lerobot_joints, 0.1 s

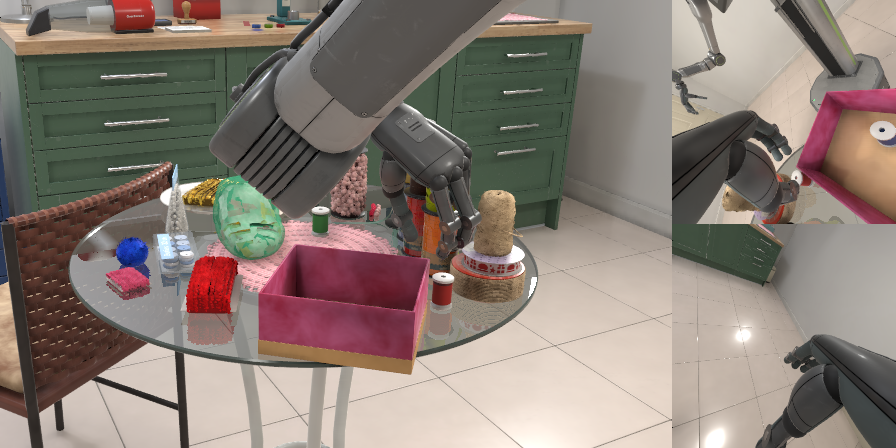R joints 27 46 96 42 -83 12, 688 -495 253, 0 0 -100, 100 0 0, 114, tips 18 -13 147, 25 124 148, 5 125 149, -15 125 145, -33 123 122. L joints 24 42 72 80 -104 -118, 576 464 105, 23 -12 -97, 44 90 -1, 39, tips 18 -27 148, 29 -84 149, 8 -85 149, -11 -48 79, -26 -46 71. Torso joints 811. Camera -327 319 452, 90 27 -35, 29 -96 3
{"right_j1.pos": 27.0, "right_j2.pos": 46.2, "right_j3.pos": 96.1, "right_j4.pos": 42.2, "right_j5.pos": -83.5, "right_j6.pos": 12.0, "right_grip.pos": 100, "right_thumb_x.pos": 17.7, "right_thumb_y.pos": -12.6, "right_thumb_z.pos": 147.0, "right_index_x.pos": 25.1, "right_index_y.pos": 124.1, "right_index_z.pos": 148.4, "right_middle_x.pos": 4.7, "right_middle_y.pos": 124.6, "right_middle_z.pos": 149.1, "right_ring_x.pos": -14.9, "right_ring_y.pos": 125.1, "right_ring_z.pos": 144.7, "right_little_x.pos": -33.4, "right_little_y.pos": 122.9, "right_little_z.pos": 122.4, "left_j1.pos": 23.6, "left_j2.pos": 41.6, "left_j3.pos": 71.8, "left_j4.pos": 80.2, "left_j5.pos": -104.5, "left_j6.pos": -117.6, "left_grip.pos": 35, "left_thumb_x.pos": 17.5, "left_thumb_y.pos": -27.1, "left_thumb_z.pos": 147.6, "left_index_x.pos": 28.6, "left_index_y.pos": -84.1, "left_index_z.pos": 148.7, "left_middle_x.pos": 7.6, "left_middle_y.pos": -84.6, "left_middle_z.pos": 149.3, "left_ring_x.pos": -11.4, "left_ring_y.pos": -47.7, "left_ring_z.pos": 78.7, "left_little_x.pos": -25.6, "left_little_y.pos": -46.3, "left_little_z.pos": 70.5, "t1.pos": 810.9}

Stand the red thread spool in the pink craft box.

{"right_j1.pos": 27.0, "right_j2.pos": 46.3, "right_j3.pos": 96.1, "right_j4.pos": 42.3, "right_j5.pos": -83.5, "right_j6.pos": 12.0, "right_grip.pos": 100, "right_thumb_x.pos": 17.7, "right_thumb_y.pos": -12.6, "right_thumb_z.pos": 147.0, "right_index_x.pos": 25.1, "right_index_y.pos": 124.1, "right_index_z.pos": 148.4, "right_middle_x.pos": 4.7, "right_middle_y.pos": 124.6, "right_middle_z.pos": 149.1, "right_ring_x.pos": -14.9, "right_ring_y.pos": 125.1, "right_ring_z.pos": 144.7, "right_little_x.pos": -33.4, "right_little_y.pos": 122.9, "right_little_z.pos": 122.4, "left_j1.pos": 26.3, "left_j2.pos": 38.5, "left_j3.pos": 67.7, "left_j4.pos": 75.0, "left_j5.pos": -106.6, "left_j6.pos": -125.1, "left_grip.pos": 34, "left_thumb_x.pos": 17.7, "left_thumb_y.pos": -27.3, "left_thumb_z.pos": 147.7, "left_index_x.pos": 28.6, "left_index_y.pos": -83.4, "left_index_z.pos": 148.7, "left_middle_x.pos": 7.6, "left_middle_y.pos": -84.5, "left_middle_z.pos": 149.4, "left_ring_x.pos": -11.4, "left_ring_y.pos": -47.7, "left_ring_z.pos": 78.8, "left_little_x.pos": -25.4, "left_little_y.pos": -46.6, "left_little_z.pos": 70.6, "t1.pos": 810.9}
